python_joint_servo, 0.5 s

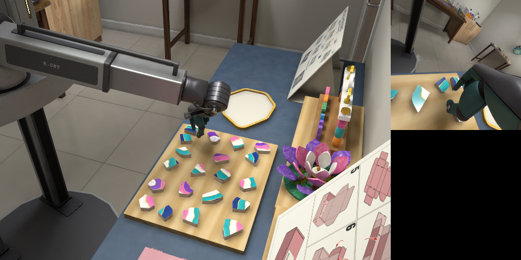R joints -26 79 179 32 -99 -122, 530 329 880, -1 0 -100, -84 55 1, 10, tips 16 26 120, 16 68 122, 6 35 84, -9 31 76, -17 31 67. Torso joints 710. Base. Camera 1086 -518 1682, -43 65 -62, 83 55 0
arm.servo_j([-0.446, 1.373, 0.179, 0.553, -1.725, -2.126])
arm.gripper.move(0.010)
arm.move_thumb(0.016, 0.026, 0.120)
arm.move_index(0.016, 0.068, 0.122)
arm.move_middle(0.006, 0.035, 0.084)
arm.move_ring(-0.009, 0.031, 0.076)
arm.move_little(-0.017, 0.031, 0.067)
torso.move(0.710)
base.move(0.000, 0.000, 0.000)

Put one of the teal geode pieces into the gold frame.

arm.servo_j([-0.628, 1.374, 0.208, 0.372, -1.924, -2.519])
arm.gripper.move(0.026)
arm.move_thumb(0.015, 0.016, 0.122)
arm.move_index(0.015, 0.079, 0.123)
arm.move_middle(0.006, 0.036, 0.087)
arm.move_ring(-0.009, 0.032, 0.078)
arm.move_little(-0.018, 0.032, 0.071)
